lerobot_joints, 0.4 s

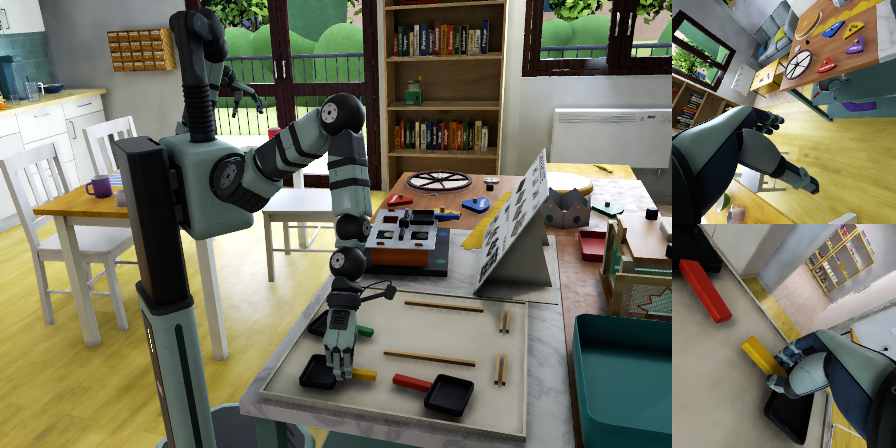R joints 143 38 -65 121 15 4 68, 77 -611 880, 0 -1 -100, -72 -70 0, 13, tips 13 24 104, 19 50 105, 5 50 105, -9 34 52. L joints 160 -7 -86 110 -78 -31 -15, 346 422 1201, 0 0 -100, -100 0 0, 81, tips 13 10 103, 18 -89 104, 3 -89 105, -11 -90 102. Torso joints 719. Base. Camera -368 -1379 1518, 46 81 -36, 86 -51 -5
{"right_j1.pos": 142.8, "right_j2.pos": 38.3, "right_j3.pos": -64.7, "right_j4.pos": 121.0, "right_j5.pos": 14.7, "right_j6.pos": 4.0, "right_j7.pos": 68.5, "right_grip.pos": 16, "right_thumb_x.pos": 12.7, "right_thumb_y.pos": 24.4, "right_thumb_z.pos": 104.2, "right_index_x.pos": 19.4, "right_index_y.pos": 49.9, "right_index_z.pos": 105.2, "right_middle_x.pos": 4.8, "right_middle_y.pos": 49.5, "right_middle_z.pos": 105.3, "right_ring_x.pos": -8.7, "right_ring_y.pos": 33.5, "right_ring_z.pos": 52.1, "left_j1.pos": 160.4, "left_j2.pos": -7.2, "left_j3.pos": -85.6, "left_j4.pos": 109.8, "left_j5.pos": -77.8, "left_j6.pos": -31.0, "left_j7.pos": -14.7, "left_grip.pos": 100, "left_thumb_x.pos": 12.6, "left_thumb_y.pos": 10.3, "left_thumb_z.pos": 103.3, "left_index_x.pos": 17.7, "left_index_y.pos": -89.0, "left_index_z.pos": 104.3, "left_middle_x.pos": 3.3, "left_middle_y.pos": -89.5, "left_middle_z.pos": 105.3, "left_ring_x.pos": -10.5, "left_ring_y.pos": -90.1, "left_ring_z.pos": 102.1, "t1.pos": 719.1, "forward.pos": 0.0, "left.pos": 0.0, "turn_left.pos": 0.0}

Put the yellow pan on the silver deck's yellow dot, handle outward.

{"right_j1.pos": 146.8, "right_j2.pos": 29.6, "right_j3.pos": -67.3, "right_j4.pos": 125.3, "right_j5.pos": 11.8, "right_j6.pos": 3.5, "right_j7.pos": 60.7, "right_grip.pos": 0, "right_thumb_x.pos": 14.5, "right_thumb_y.pos": 43.5, "right_thumb_z.pos": 97.4, "right_index_x.pos": 17.9, "right_index_y.pos": 39.8, "right_index_z.pos": 101.2, "right_middle_x.pos": 4.2, "right_middle_y.pos": 39.6, "right_middle_z.pos": 100.5, "right_ring_x.pos": -8.8, "right_ring_y.pos": 33.7, "right_ring_z.pos": 49.7, "left_j1.pos": 160.3, "left_j2.pos": -7.1, "left_j3.pos": -85.6, "left_j4.pos": 109.8, "left_j5.pos": -77.8, "left_j6.pos": -31.0, "left_j7.pos": -14.7, "left_grip.pos": 100, "left_thumb_x.pos": 12.6, "left_thumb_y.pos": 10.3, "left_thumb_z.pos": 103.3, "left_index_x.pos": 17.7, "left_index_y.pos": -89.0, "left_index_z.pos": 104.3, "left_middle_x.pos": 3.3, "left_middle_y.pos": -89.5, "left_middle_z.pos": 105.3, "left_ring_x.pos": -10.5, "left_ring_y.pos": -90.1, "left_ring_z.pos": 102.1, "t1.pos": 719.1, "forward.pos": 0.0, "left.pos": -0.1, "turn_left.pos": 0.0}
